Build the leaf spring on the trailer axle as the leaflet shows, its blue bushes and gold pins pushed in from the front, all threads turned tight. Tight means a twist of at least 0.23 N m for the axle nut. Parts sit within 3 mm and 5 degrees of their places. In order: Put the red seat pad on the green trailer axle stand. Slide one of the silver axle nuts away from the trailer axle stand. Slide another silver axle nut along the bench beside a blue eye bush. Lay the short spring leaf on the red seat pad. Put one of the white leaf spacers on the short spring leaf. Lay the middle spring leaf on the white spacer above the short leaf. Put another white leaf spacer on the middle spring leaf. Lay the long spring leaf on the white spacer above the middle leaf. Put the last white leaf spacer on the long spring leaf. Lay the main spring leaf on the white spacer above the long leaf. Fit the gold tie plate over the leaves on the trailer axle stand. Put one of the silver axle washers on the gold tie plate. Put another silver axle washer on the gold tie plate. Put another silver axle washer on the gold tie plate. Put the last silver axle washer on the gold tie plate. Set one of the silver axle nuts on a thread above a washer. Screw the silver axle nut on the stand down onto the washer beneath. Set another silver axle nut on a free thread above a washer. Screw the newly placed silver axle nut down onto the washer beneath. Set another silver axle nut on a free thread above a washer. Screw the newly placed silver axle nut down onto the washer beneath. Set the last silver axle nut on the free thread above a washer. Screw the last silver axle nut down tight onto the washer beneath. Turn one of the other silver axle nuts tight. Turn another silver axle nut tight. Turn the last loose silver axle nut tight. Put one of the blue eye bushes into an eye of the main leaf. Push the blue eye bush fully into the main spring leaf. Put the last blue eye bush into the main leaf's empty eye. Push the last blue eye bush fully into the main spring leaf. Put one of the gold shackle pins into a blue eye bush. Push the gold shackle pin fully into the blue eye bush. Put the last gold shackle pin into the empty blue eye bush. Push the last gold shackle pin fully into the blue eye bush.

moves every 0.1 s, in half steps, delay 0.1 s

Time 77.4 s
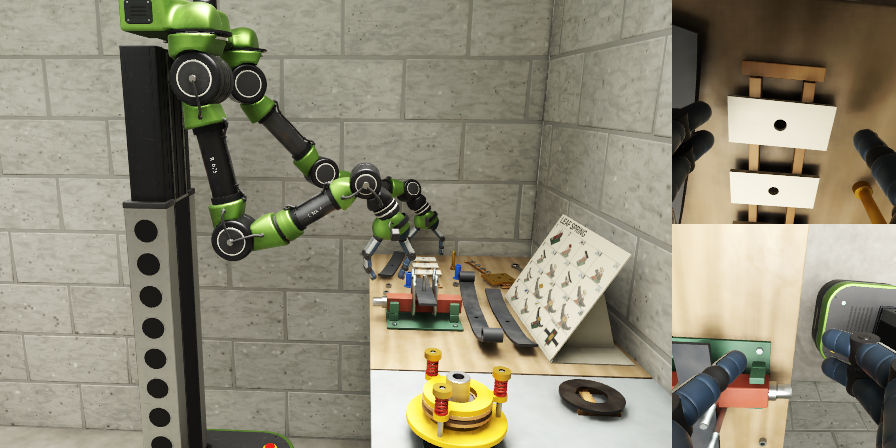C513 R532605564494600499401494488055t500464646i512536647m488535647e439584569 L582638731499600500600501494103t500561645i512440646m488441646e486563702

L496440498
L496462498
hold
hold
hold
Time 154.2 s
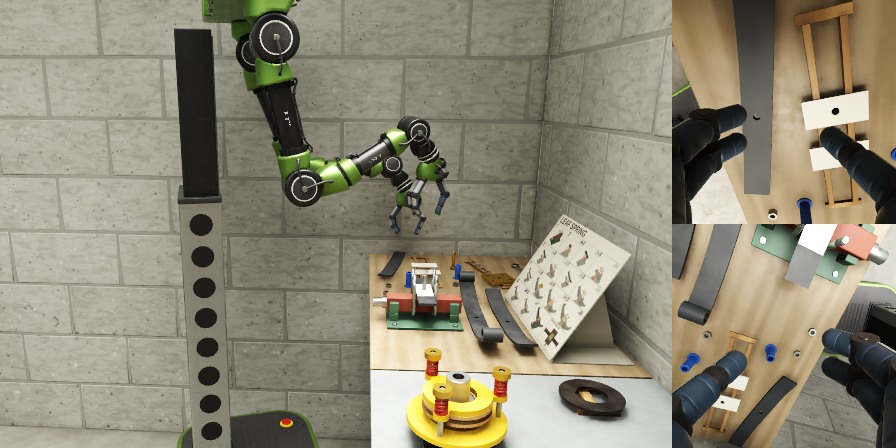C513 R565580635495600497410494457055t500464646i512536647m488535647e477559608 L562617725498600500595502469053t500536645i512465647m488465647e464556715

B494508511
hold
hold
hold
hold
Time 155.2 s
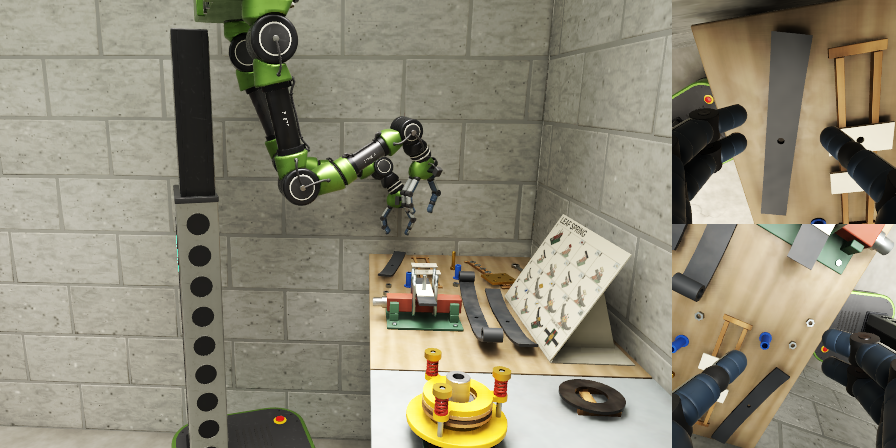C513 R562581641497600491415492449055t500464646i512536647m488535647e474559614 L557621733498600500596502471053t500536645i512465647m488465647e457555721

R482534536437418483500 L501550521
R476536537431410481500 L498524513501500498500
R474536538430406482500
R473538536431404485500
R476538533432404488500 L496498498
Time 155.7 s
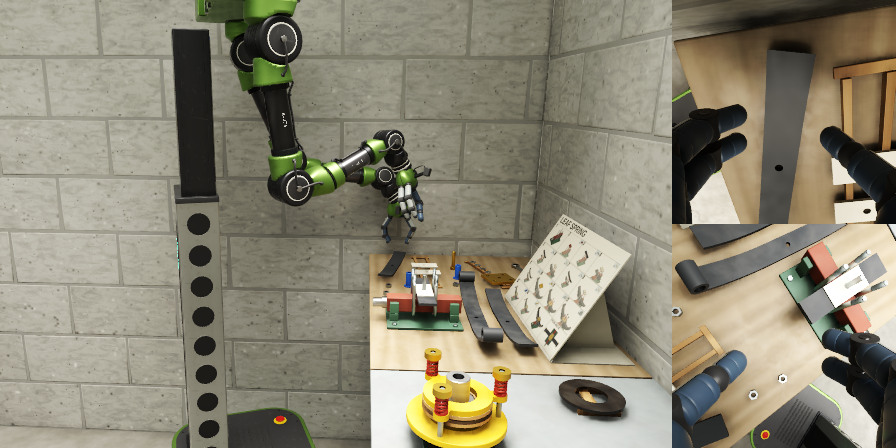C513 R560588648526585453454468417055t500464646i512536647m488535647e468560615 L558629736498600500596502471053t500536645i512465647m488465647e459554722

R477540531432404488500
R479540532433402491500
R477540531435402491500
R478538529434402493500
R477536527435400496500
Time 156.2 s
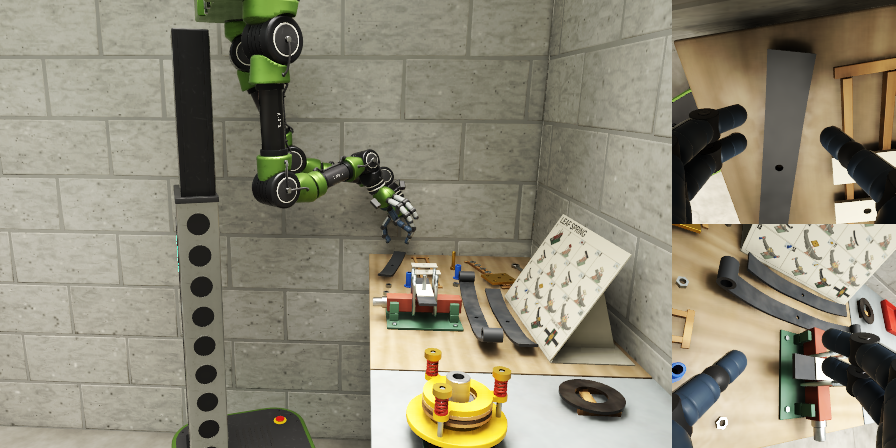C513 R556596654567556452508429430055t500464646i512536647m488535647e459561610 L558630736498600500596502471053t500536645i512465647m488465647e459554722

R478536525434400498500
R480536526436400499500
R480536526435400500500
R482534527436400501500
R483534525436400503500
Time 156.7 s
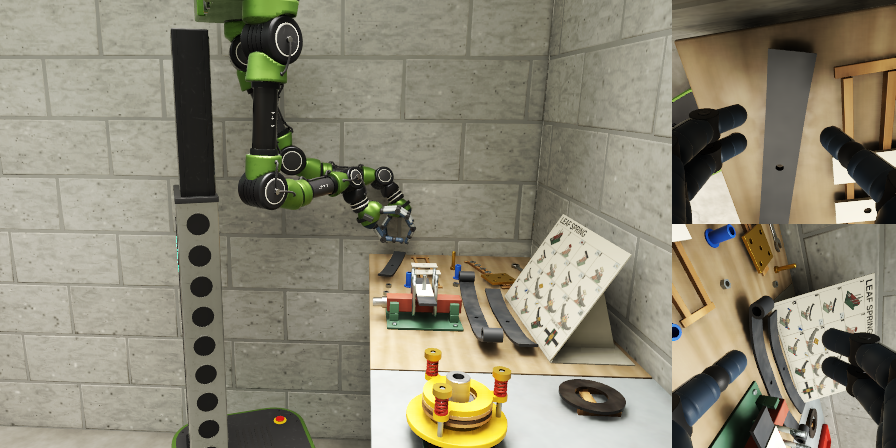C513 R553603661591539489538408489055t500464646i512536647m488535647e452560602 L557629736498600500596502471053t500536645i512465647m488465647e459554722

R485534524435400505500
R485532526434400507500
R485532526434400507500
R486530527435400509500
R486530527434400511500
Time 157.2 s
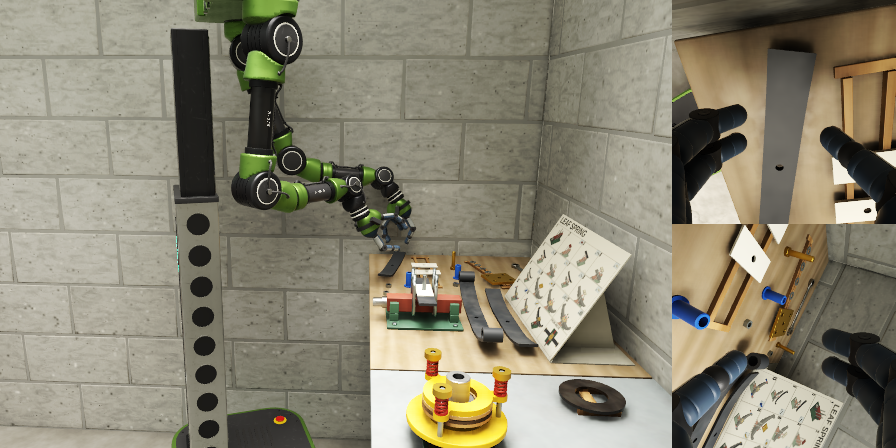C513 R550610667581548534524421556055t500464646i512536647m488535647e448560598 L558629736498600500596502471053t500536645i512465647m488465647e459554722

R488528528433402513500
R487530529433402513500
R491528531433402513500
R489530530432402515500
R488528532431404516500
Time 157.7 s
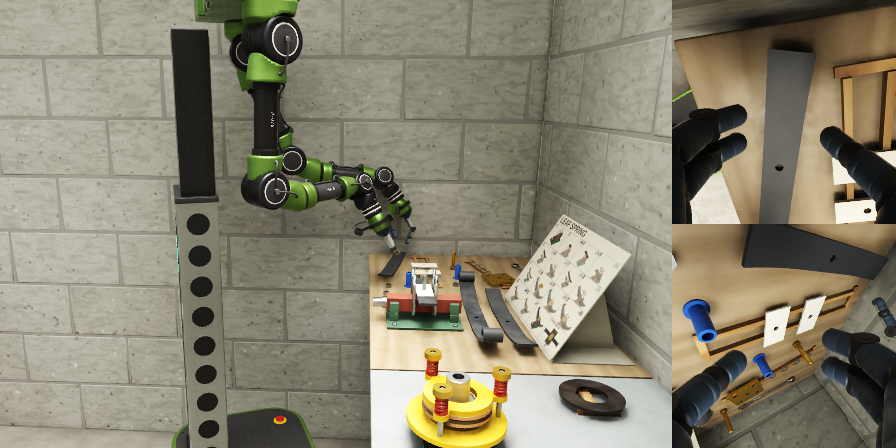C513 R547617674543576549475458587055t500464646i512536647m488535647e453561604 L558629736498600500596502471053t500536645i512465647m488465647e459554722

R487528534430404518500
R488528537429404520500
R488530537429406520500
R488530537431408521500
R488528532435416518500
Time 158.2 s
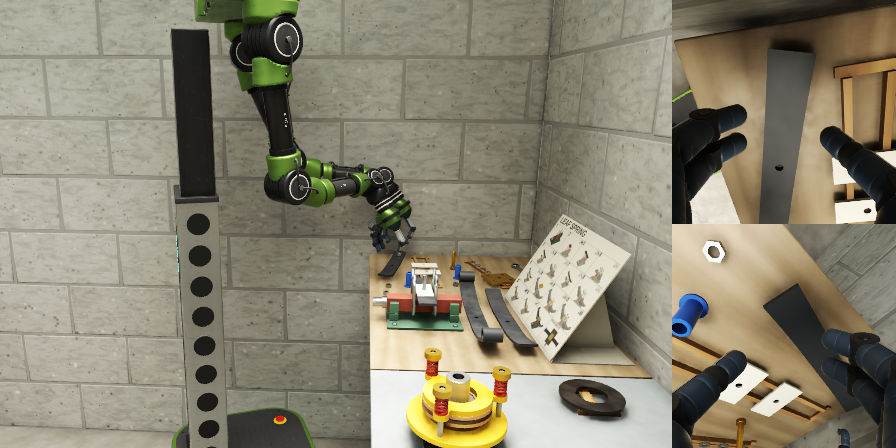C513 R544624681505598520423491563055t500464646i512536647m488535647e466560617 L558629736498600500596502471053t500536645i512465647m488465647e459554722

R489522526447432516500
R491514518461452510500
R493508510478472507500
hold
hold
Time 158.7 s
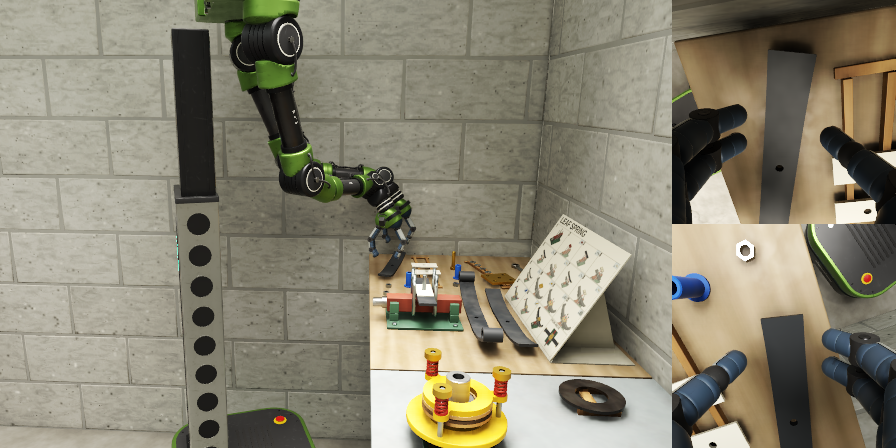C513 R542628685494599488404498529055t500464646i512536647m488535647e475557630 L557630736498600500596502471053t500536645i512465647m488465647e459554722

hold
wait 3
R499498497 L499498497
L500496496
hold
hold
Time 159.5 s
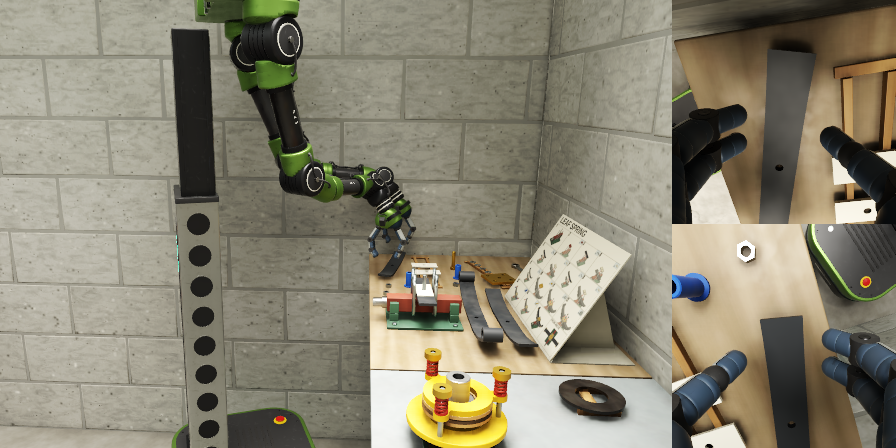C513 R542629685494599487404498529055t500464646i512536647m488535647e475557630 L558629736498600500596502471053t500536645i512465647m488465647e459554722

hold
R498514499 L498512499
R498530499 L500530500
R500554500501500498500 L499554502
R500568500 L501570503
